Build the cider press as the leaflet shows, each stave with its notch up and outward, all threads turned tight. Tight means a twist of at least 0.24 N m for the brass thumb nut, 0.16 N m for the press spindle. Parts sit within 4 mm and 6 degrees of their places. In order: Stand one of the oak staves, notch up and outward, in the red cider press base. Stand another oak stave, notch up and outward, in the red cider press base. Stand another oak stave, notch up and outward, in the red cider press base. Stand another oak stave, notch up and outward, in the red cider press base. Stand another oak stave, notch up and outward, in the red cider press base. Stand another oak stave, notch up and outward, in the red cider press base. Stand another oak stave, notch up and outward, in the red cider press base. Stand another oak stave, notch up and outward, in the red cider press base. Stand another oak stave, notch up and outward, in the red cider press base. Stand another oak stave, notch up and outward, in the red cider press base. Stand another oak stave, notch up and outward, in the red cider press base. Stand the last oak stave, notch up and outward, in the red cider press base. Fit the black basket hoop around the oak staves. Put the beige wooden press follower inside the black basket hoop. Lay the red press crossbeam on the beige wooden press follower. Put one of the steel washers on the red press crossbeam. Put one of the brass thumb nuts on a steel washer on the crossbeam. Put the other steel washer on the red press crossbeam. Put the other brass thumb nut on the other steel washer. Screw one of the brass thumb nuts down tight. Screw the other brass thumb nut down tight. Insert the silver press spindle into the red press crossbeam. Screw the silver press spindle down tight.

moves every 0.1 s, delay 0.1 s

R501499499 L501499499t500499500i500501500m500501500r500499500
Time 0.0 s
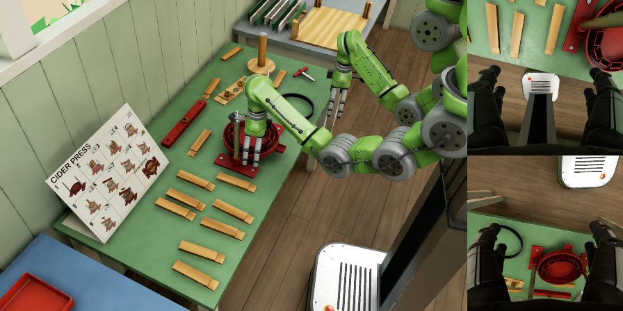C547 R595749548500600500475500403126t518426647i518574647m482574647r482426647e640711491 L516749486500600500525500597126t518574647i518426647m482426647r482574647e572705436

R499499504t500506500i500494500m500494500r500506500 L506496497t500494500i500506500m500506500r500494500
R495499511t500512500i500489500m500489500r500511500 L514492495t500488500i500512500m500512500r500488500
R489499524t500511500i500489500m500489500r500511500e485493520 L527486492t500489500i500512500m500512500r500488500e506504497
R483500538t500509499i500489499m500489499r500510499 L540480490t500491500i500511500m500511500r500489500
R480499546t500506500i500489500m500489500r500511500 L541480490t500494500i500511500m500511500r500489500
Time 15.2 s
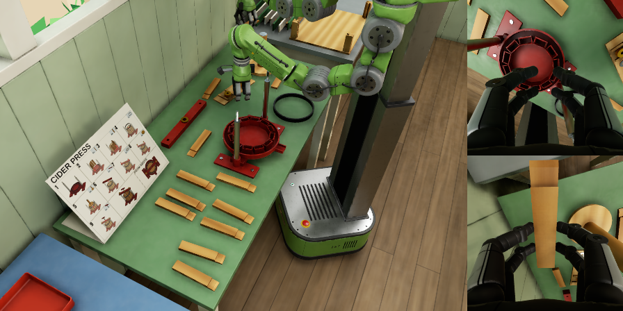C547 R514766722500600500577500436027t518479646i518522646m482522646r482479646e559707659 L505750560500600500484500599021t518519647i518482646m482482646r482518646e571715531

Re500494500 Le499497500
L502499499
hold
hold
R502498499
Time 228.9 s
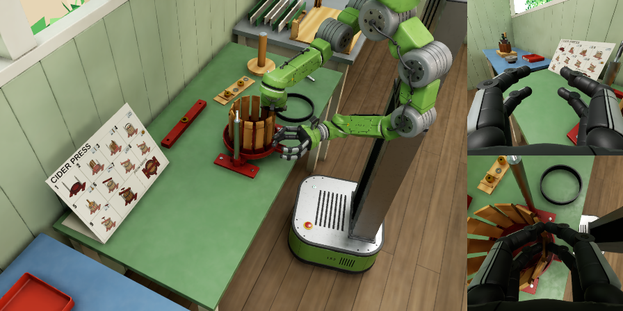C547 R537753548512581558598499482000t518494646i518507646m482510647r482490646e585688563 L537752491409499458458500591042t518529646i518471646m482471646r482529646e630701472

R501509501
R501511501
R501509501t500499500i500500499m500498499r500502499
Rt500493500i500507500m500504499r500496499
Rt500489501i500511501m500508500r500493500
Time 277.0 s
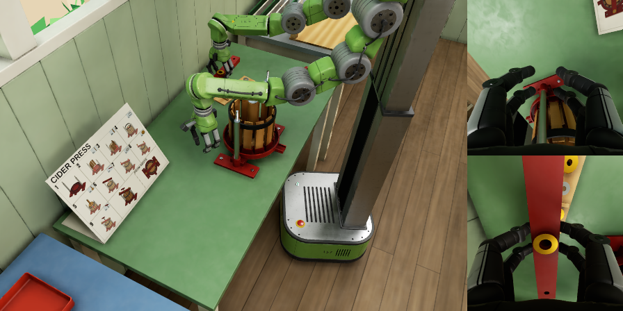C547 R485779635500600500589500454033t518476646i518525646m482525646r482476646e558702619 L475757502500600499439501579030t518523647i518477647m482477647r482523647e550701508

B478469500
B485478500
B492488500
hold
hold
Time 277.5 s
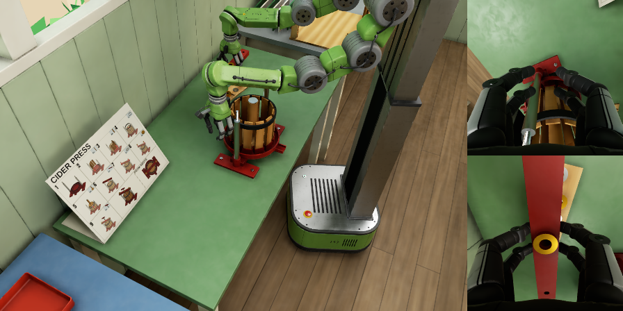C547 R494779647500600500589500454033t518476646i518525646m482525646r482476646e569702633 L484757514500600499439501580030t518523647i518477647m482477647r482523647e560701522

hold
hold
hold
hold
hold
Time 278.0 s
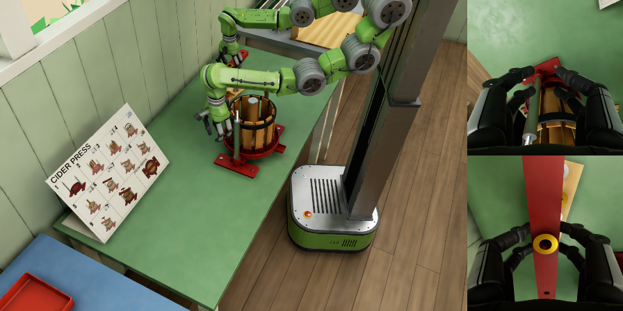C547 R494779646500600500589500454033t518476646i518525646m482525646r482476646e569702633 L483758513500600500439500580030t518523647i518477647m482477647r482523647e561701522

hold
hold
hold
R503489492 L501499488
R506479485 L501498475
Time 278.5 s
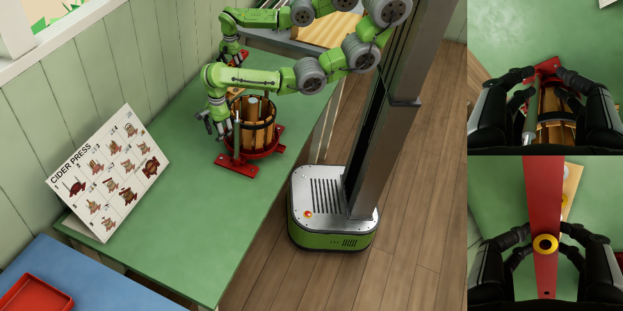C547 R494779646500600500589500454033t518476646i518525646m482525646r482476646e569702633 L483758513500600500439500580030t518523647i518477647m482477647r482523647e561701522

R508466473501499500500 L500498458
R510456460501499499500 L500499446
R511451450501499499500 L500499452
R513450445501499499500 L500500466
R514455443501499499500t500530487m500456476 L500499484
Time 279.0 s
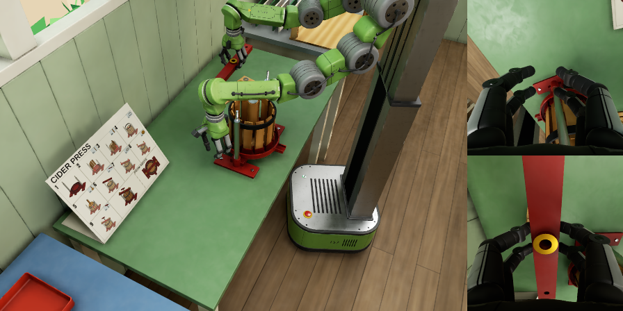C547 R498760627500600502589500455033t518476646i518525646m482525646r482476646e575700627 L483757491500600500439500579030t518523647i518477647m482477647r482523647e557698513

R514460442 L501498496
R515464441500499499500
R515465439
R516466437 L502499501
R516467435
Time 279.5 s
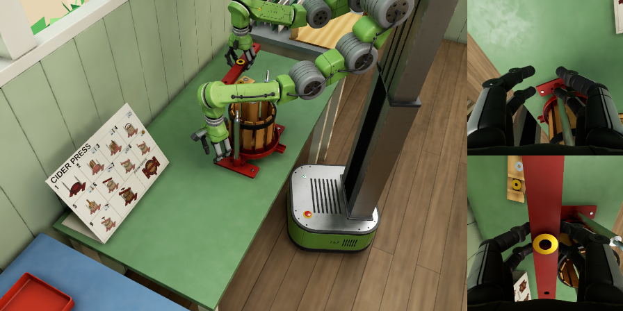C547 R505741595501600503590501456033t518476646i518525646m482525646r482476646e578694616 L482757489500600500439500580030t518523647i518477647m482477647r482523647e557697511

R516471435
R515476437499501500500
R515484442498501500500
R514491449498501500500
R511496461e496496481
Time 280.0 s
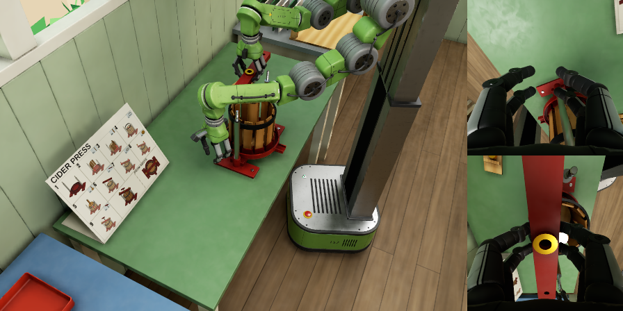C547 R513730561501600503590500455033t518476646i518525646m482525646r482476646e576688602 L482758488500600500439500580030t518523647i518477647m482477647r482523647e557697511

R508498472498500500500e498497487
R506499483e499499492
R504499490e499500495
R502497496e499499497
Re499499499
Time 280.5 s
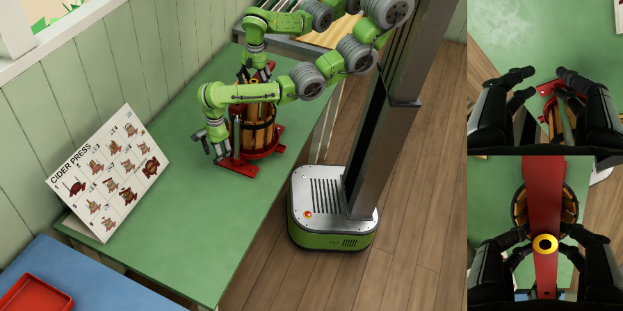C547 R516730549501600501589499455033t518476646i518525646m482525646r482476646e575687595 L482758488500600500439500580030t518523647i518477647m482477647r482523647e557698511

hold
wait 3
R502497502
R502497503
hold
hold
